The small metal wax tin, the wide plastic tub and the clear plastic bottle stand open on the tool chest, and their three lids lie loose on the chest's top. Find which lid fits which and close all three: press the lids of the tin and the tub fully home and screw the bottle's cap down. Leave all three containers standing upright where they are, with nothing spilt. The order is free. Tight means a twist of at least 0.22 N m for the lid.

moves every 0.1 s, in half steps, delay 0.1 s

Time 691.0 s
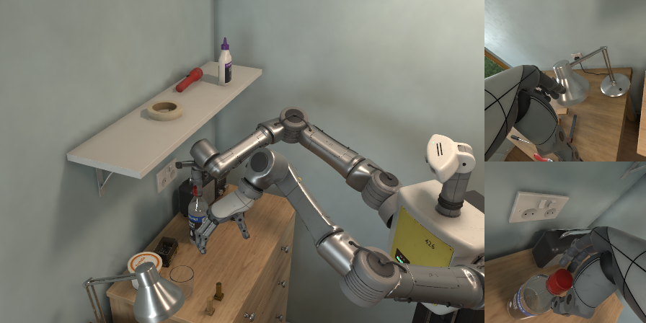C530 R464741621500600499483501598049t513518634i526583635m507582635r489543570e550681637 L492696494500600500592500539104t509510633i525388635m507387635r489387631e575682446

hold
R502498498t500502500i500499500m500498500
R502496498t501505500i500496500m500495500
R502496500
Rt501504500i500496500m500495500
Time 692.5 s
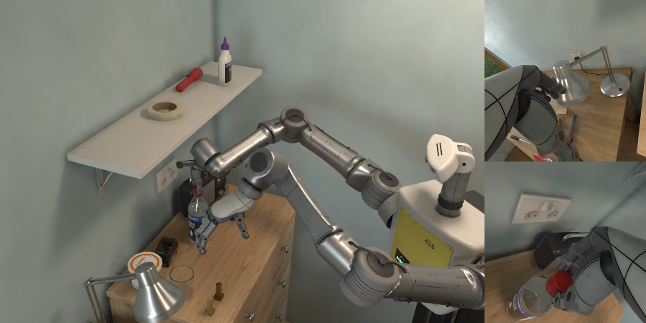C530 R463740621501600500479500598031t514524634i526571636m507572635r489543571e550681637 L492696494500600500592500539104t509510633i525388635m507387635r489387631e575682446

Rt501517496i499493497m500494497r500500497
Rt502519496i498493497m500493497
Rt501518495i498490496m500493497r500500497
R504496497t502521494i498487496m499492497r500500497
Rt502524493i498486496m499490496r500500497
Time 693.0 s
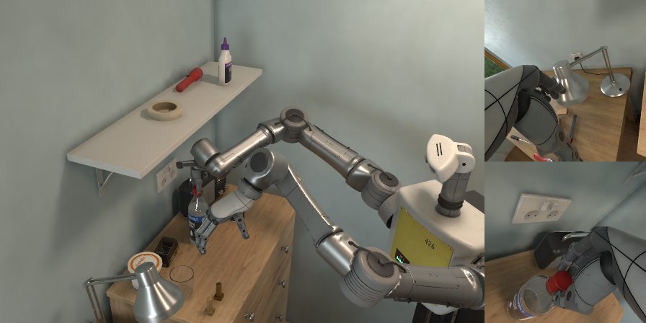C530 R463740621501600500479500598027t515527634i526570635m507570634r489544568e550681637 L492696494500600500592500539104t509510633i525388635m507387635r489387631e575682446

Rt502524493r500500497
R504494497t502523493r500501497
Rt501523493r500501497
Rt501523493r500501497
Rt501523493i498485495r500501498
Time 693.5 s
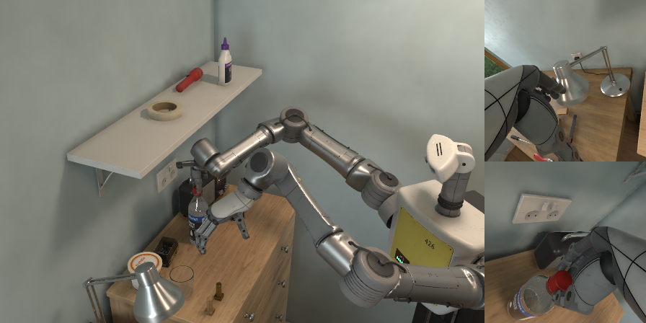C530 R463740621501600500479500598026t515527634i526569635m506570634r489544563e550681637 L492696494500600500592500539104t509510633i525388635m507387635r489387631e575682446

Rt501523493
Rt501523493r500502499
Rt501525492i497485495m500490496
Rt502529490i497483494m500488495
R504490497t501523493i497486495m500491496
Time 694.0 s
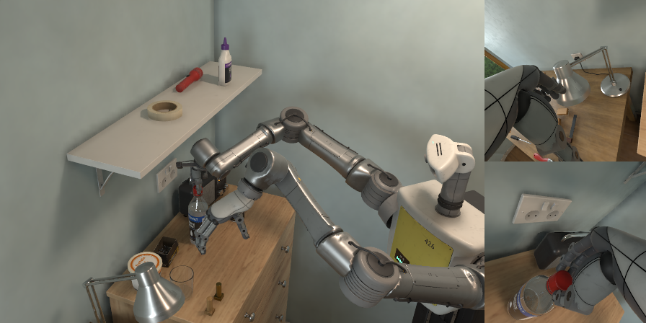C530 R463740621501600500479500598026t515527634i526569635m506570634r489547560e550681637 L492696494500600500592500539104t509510633i525388635m507387635r489387631e575682446

R504484497t501527492i497484495m500489496
R507478495500492500500t502530490i497482494m500487495
R514474488500476502500t502534488i497480493m500486494
R519478479500466502500t502533487m499485493
R521480470500462502500t502533488
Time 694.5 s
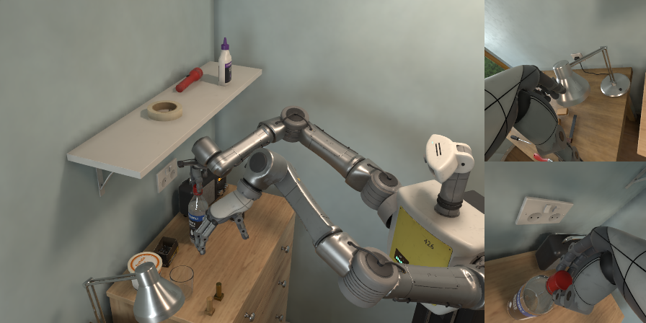C530 R464738619501600500471500596025t515528634i527569636m507570635r489547560e551681639 L492696494500600500592500539104t509510633i525388635m507387635r489387631e575682446

R525486466500462500500t502533488
R524490464498462500500t502533488
R523494466498462500500t502533488m500486494
R523494468498462500500t502533488
R523492468500462500500t502533488
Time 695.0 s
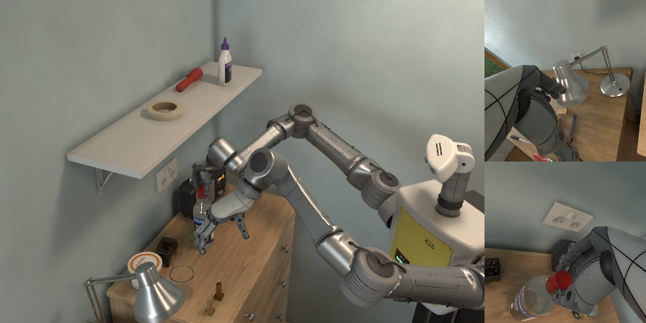C530 R469736611500600500440500580025t515528634i527569636m506569634r489547560e558681645 L492696494500600500592500539104t509510633i525388635m507387635r489387631e575682446

R525492466500464500500t502533488e516496512
R524492464498464500500t502533488e516496512
R525492466498462500500t502533488e516498512
R525492468498462500500t502533488 L507510507504502501500
R523492468500462500500t502533488 L512534522515504504500
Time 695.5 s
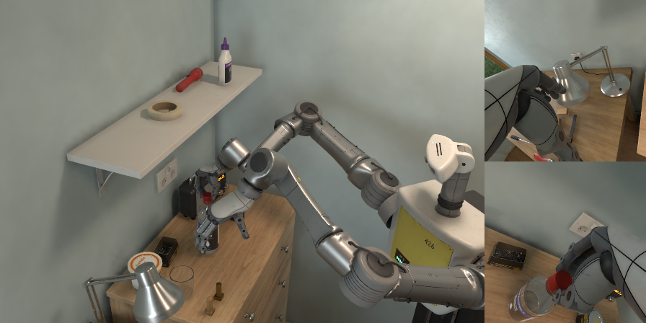C530 R474736603500600500419500558025t515528634i527569636m507569635r489547560e564680649 L492696494500600500592500539104t509510633i525388635m507387635r489387631e575682446

R523494466500462500500t502533488 L516558534523506506500
R524494464498462500500t502533488 L517572540528508508500
R524492464498464500500t502533488 L517576544532508509500
R525492466498464500500t502533488 L518576548532508509500
R525492468498462500500t502533487 L518576548532508509500e500590478
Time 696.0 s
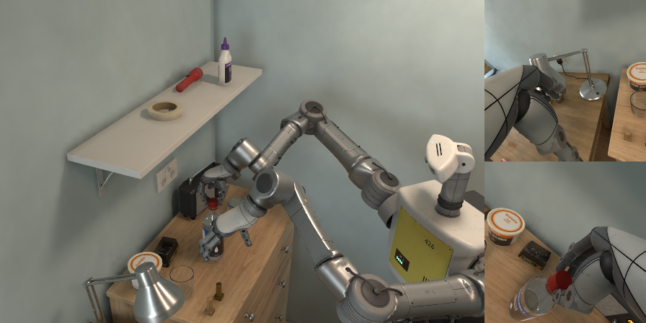C530 R479736594500600500403500523025t515528634i527569636m507569635r489547560e568681653 L494711504495598520594498533104t509510633i525388635m507387635r489387631e574697438

R523492468500462500500t502533487e505502503 L518578550532508507500e505592481
R523492466500462500500t502533487e504496501 L518578550532510507500
R523494466498462500500t502533488 L518578548532510509500
R523492466498462500500t501533488i496480492 L518580546532508509500
R525492466500464500500t501533488 L518580548532508509500
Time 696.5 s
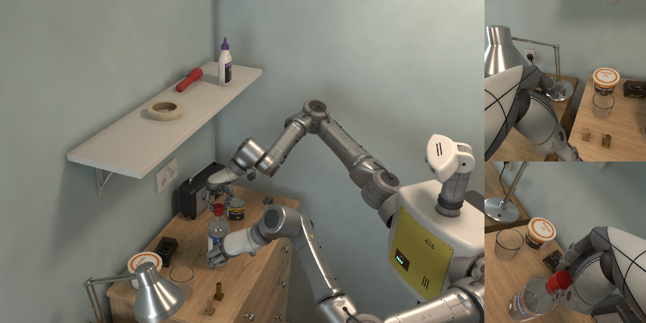C530 R485736585500600500401500489025t515528634i527569636m507570635r489547560e571681655 L498731518491588546597497525104t509510633i525388635m506387635r489387631e575722433

R525492466500464500500t501533488 L518578548532508509500
R525494466498462498500t501533488 L516578548532508509500
R523492466498462498500t501533488 L514578550532508509500
R523492466498462500500t501533488 L513574555532508509500e535598529
R523492466500462500500t501533488 L508564562525508506500
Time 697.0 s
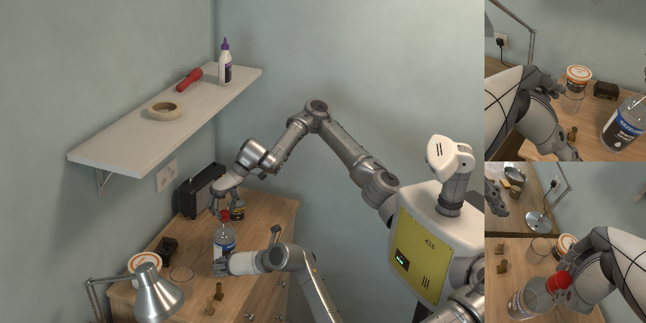C530 R490736576500600500410500456025t515528634i526569635m506570635r489547560e572681655 L501752533489571570599499517104t509510633i525388635m506387635r489387631e583751436

R525494466500462500500t501533488 L503552570515504504500
R525494466498464500500t501533488 L498540575
R523494468498464500500t501533488 L496530574
R523492466500462500500t501533488 L496522565
R523490464500462500500t501533488 L497516555
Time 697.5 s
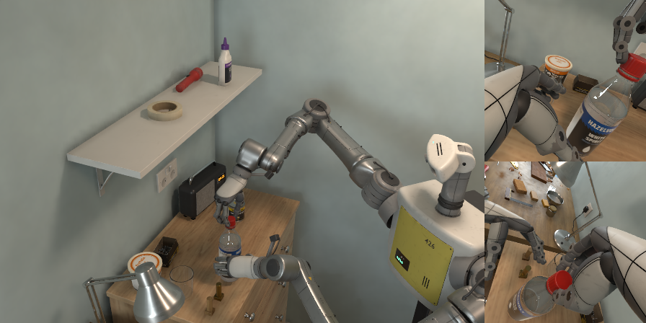C530 R495736568500600500431499428025t515528634i526569635m506570635r489547560e570680654 L501765552490562578599500513104t509510633i525388635m506387635r489387631e585764450

R520492470500470500500t501533488 L497510543
R514492484t501533488 L498508535e491496534
Rt501533487 L500504524
Rt501533487
Rt501533487 L504498501
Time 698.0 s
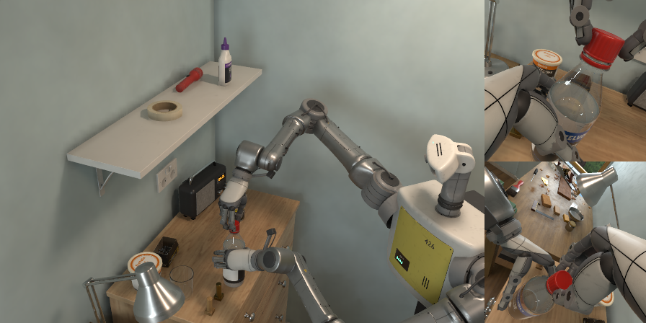C530 R498736562500600500447500415025t515528634i526569635m506570635r489547560e568679652 L499769563490562578599500513104t509510633i525388635m506387635r489387631e583764460

Rt501533488
Rt501533488
Rt501533487
R504494499t501533487
R504496501t501533487 L508494497
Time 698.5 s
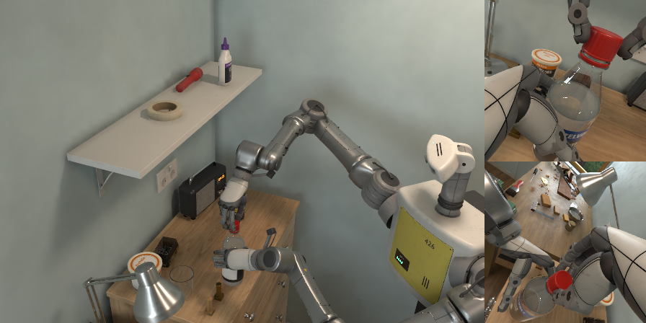C530 R498736562500600500447500415025t515528634i526569635m506570635r489547560e568679652 L499769563489562578599500514104t509510633i525388635m506387635r489387631e584765461

Rt500533487
Rt500533487
Rt500533487
Rt500533488
Rt500533488
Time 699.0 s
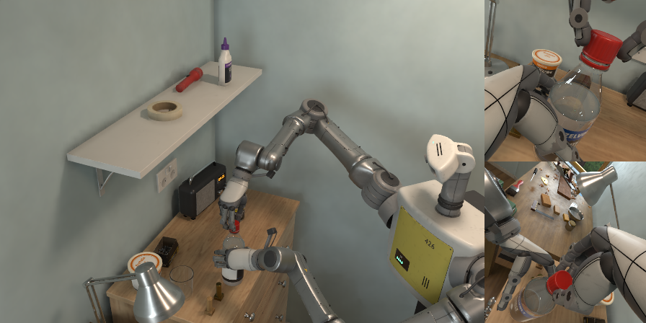C530 R498736563500600500447500415025t515528634i526569635m506570635r489547560e568680652 L499768563489562578599500514104t509510633i525388635m506387635r489387631e584765460

Rt500533487
Rt500533487
Rt500533487
Rt500533488
Rt500533488
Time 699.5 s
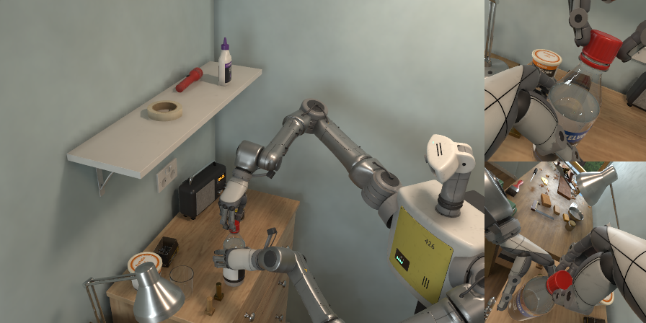C530 R498736563500600500447500415025t515528634i526569635m506570635r489547560e568680652 L499768563489562578599500514104t509510633i525388635m506387635r489387631e584765460

Rt500533487
Rt500533487
Rt500533487
Rt500533488
Rt500533488 Lt500499500i500501500m500501500r500501500
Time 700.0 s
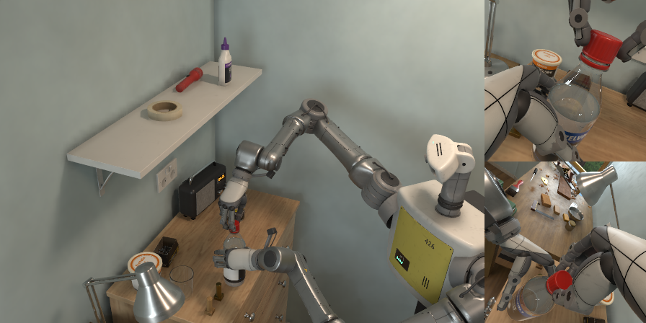C530 R498737563500600500447500415025t515528634i526569635m506570635r489547560e568680652 L499768563489562578599500514104t509510633i525388635m506387635r489387631e584765460

Rt500533487 Lt501495501i500505501m500505500r500505500
Rt500533487 Lt501494500i500506500
Rt500533487 Lt501494500i500505500m500505500r500505500
Rt500533488 Lt501496500i500504500m500505500r500505500
Rt499533488 Lt501495500i500505500m500505500r500505500
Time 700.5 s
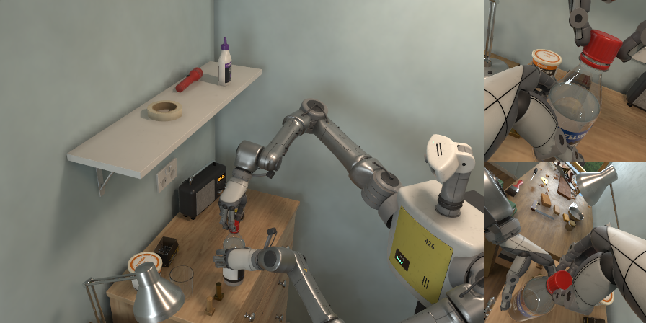C530 R498737563500600500447500415025t515528634i526569635m506570635r489547560e568680652 L499768563489562578599500514094t510503634i525394635m506393635r489392631e584765460

Rt499533487 Lt501494500i500505500m500505500r500505500
Rt499533487 Lt501495500i500504500m500505500r500505500
Rt499533487 Lt501495500i500505500m500505500r500505500
Rt499533487 Lt501495500i500505500m500505500r500505500
Rt499533488 Lt501495500i500505500m500505500r500505500
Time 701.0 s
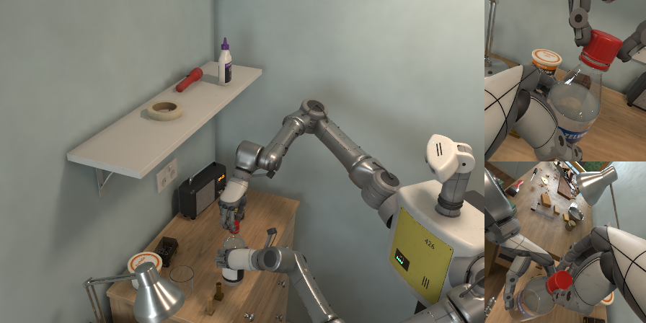C530 R498737563500600500447500415025t515528634i526569635m506570635r489547560e568680652 L499768563489562578599500514079t511496634i525401635m506401635r489400631e584765460

Rt499533488 Lt501495500i500505500m500505500r500505500
Rt499533487 Lt501495500i500505500m500505500r500505500
Rt499533487 Lt500494500i500503500m500501500r500505500
Rt499533487 Lt501479499i499510500m500505500
Rt499533488 Lt502465495i499517499m500509499r500505500
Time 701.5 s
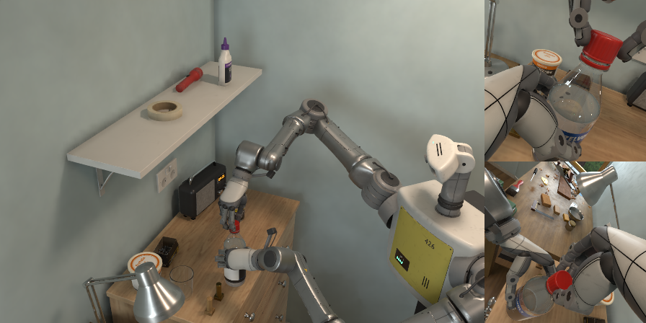C530 R498737563500600500447500415025t515528634i526569635m506570635r489547560e568680652 L499768563489562578599500514070t512492634i525407635m506405635r489408631e584765460

Rt499533488 Lt503462493i499520498m500511498r500506500
Rt499533488 Lt503462492i499522498m500514498
Rt499533487 Lt503462491i499523497r500506500
Rt499533487 Lt503463491r500506500
Rt499533487 Lt502463491
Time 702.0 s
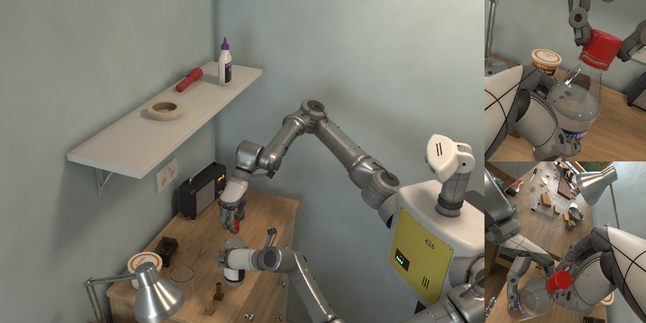C530 R498736563500600500447500415025t515528634i526569635m506570635r489547560e568680652 L499768563489562578599500514063t512487634i525409635m507407635r489409631e584765460

R504494497500502500500t499533488 Lt502463491
R504494499500520500500t499533488 Lt502463491r500506499
R504494499500542500500t499533487 Lt502463491
R506492499500552500500t498533487 Lt502463491
R506492499500554500500t498533487 L506496499t502463491
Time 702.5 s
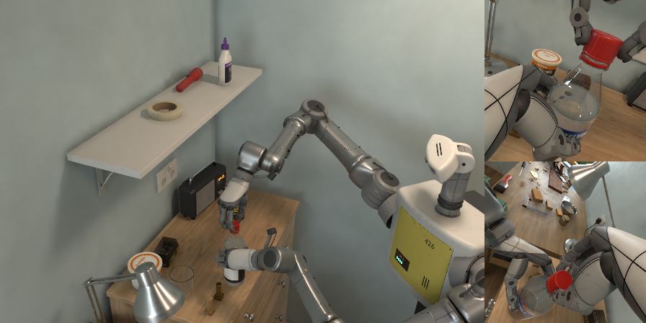C530 R498736563500600500435500424025t515528634i526569635m507570635r489547560e568680653 L499768563489562578599500513063t512487634i525409635m507407635r489409631e584765460

R504494499500556502500t498533488 Lt502463491
R504494497500556502500t498533488m500487494e484494486 Lt502463491
R504494497500556500500t498533487 Lt502463492
R504494497500556500500t498533487 Lt502463492r500506500
R504494499502556500500t498533487i496480492 Lt502463492
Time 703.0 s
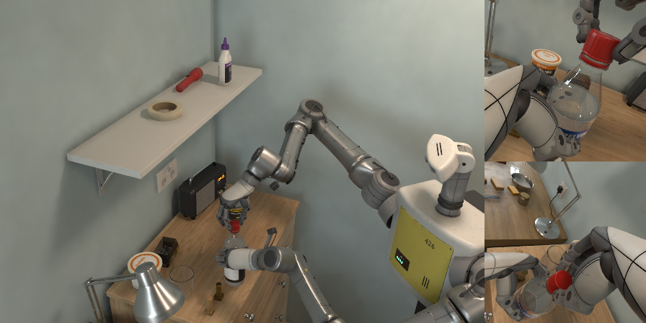C530 R498736563500600499406500465025t515528634i526569635m507570635r489547560e566679651 L499768563489562578599500513063t512487634i525409635m507407635r489409631e584765460

R506494499502556500500t498533487 Lt502463491
R506492499502554500500t498533487 Lt502463491
R504492499502554500500t498533487e463484459 Lt502463491
R504494497502556500500t498533487e460482452 Lt502463491
R506494497502556500500t498533487 Lt502463491
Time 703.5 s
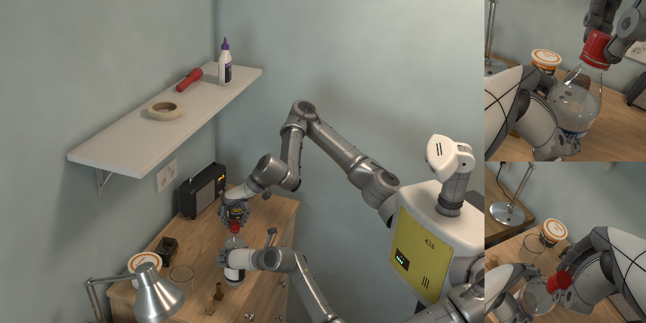C530 R498736563500600499401500515025t515528633i526569635m507570635r489547560e558677643 L500768563489562578599500513063t512487634i526409635m507407635r489409631e584765460

R506494497502556500500t498533487 Lt502463492
R506492499502556500500t498533487 Lt502463492
R506492499502556500500t498533487 Lt502463492
R506492499502556500500t498533487e469484448 Lt502463491
R506492497502556500500t498533488e471482448 Lt502463491
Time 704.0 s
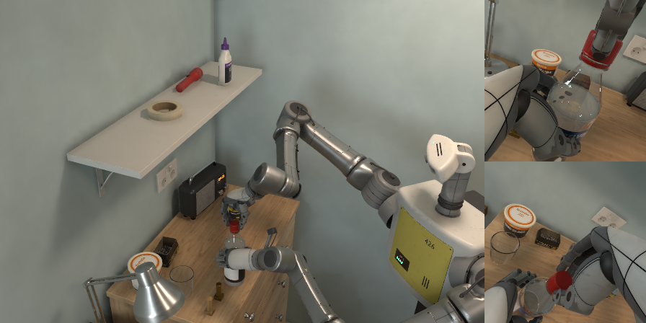C530 R499736563500600499421500561025t515528633i526569635m507570635r489547560e549674632 L500768563490562578599500513063t512487634i526409635m507407635r489409631e584765460

R506492497502554498500t498533488e474486450 Lt502463492
R506492499502536498500t498533488e480494467 Lt502463492
R504494499500496500500t498533488e498504500 L504496499500500500500t502463492
Rt498533488e504504510 Lt502463492
Rt498533488 Lt502463492
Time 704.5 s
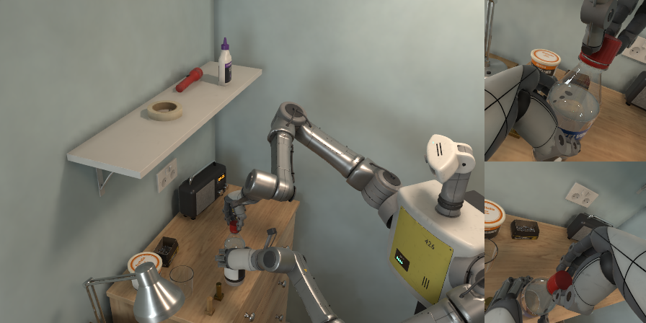C530 R498736563499600499442500582025t515527634i526569635m508570635r489547560e545672625 L500768563491562578599500512063t512487634i526409635m507407635r489409631e583764460

Rt498533488 Lt502463492
Rt498533488m499487495 L503498495t502463492
Rt498533488 Lt502463492
R504492499500510502500t498533488 Lt502463492
R506492499500520502500t498533487 Lt502463492
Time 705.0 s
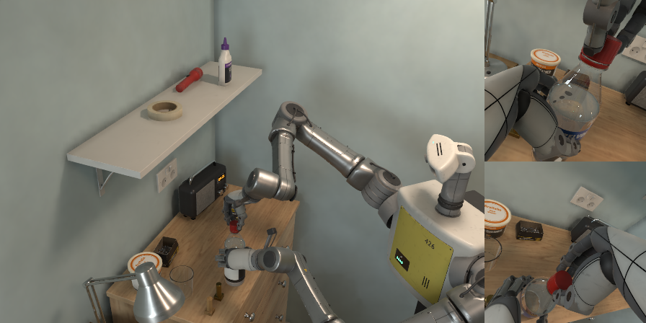C530 R499737563499600499440501580025t515527634i526569635m507570635r489547560e546672625 L500768563491562578599500512063t512487634i526409635m507407635r489409631e583764460

R506492497500524500500t498533487 Lt502463492
R504492497500524500500t498533487e492490475 Lt502463492
R504492499500518500500t497533487e495488481 Lt502463492
Rt497533488e498492490 Lt502463492
Rt497533488 Lt502463492
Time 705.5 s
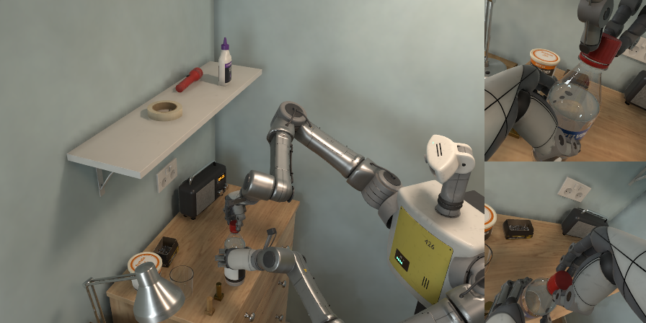C530 R499736563499600499454501589025t515527633i526569635m507570635r489547560e544670622 L500768563491562578599500511063t512487634i526409635m507407635r489409631e583764460

R504494499t497533488m499486494 Lt502463492i497521498
Rt497533488 Lt501468494i497518498m499511498r500505500
Rt497533488 Lt500486499i499508500m500504500r500502500
Rt497533488 Lt500501500i501500500m501500500r500499500
Rt497533488 Li501499500m500499500
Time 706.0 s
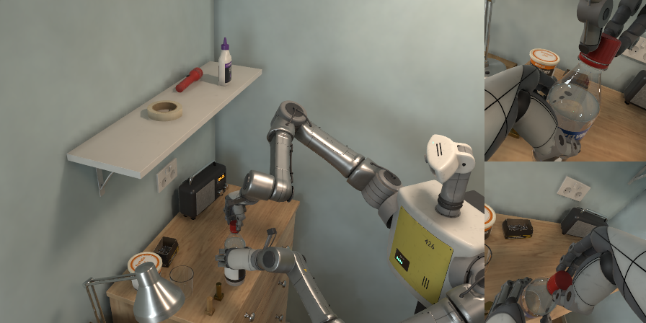C530 R499737563499600499454501589025t515527634i526568635m508570635r489547560e544670622 L500768563491562578599500511064t512488634i525409635m507407635r489409632e583764460

Rt497533488i497481493
Rt497533487m499487494 Lt500499500i500499500m500499500r500499500
Rt497533487 Lt500500499i500498500m500498500r500499500
Rt497533488 Lt499504500i499494500m500494500r500495500
Rt497533488 Lt499509500i498490500m499491500r499491500
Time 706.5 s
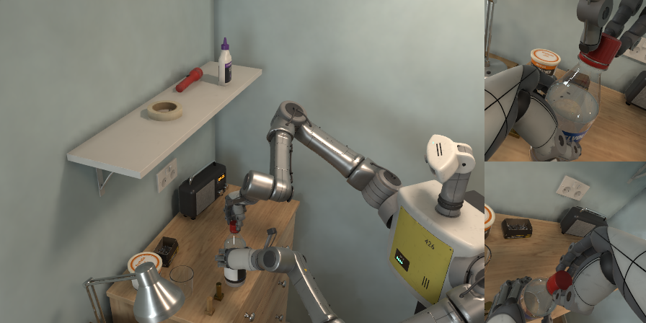C530 R499736563499600499455501589025t515528633i527569635m507570635r489547560e544670621 L500768563491562578599500512069t512491634i527407635m507405636r490406631e583764460

Rt497533488 L504496499t498510501i498489500m499490500r499489500
Rt497533487 Lt499509500i499491500m499490500r499490500
Rt497533487 Lt499508500i500492500m500492500r500491500
Rt497533488 Lt499508499r500493500
Rt497533488 Li500497499
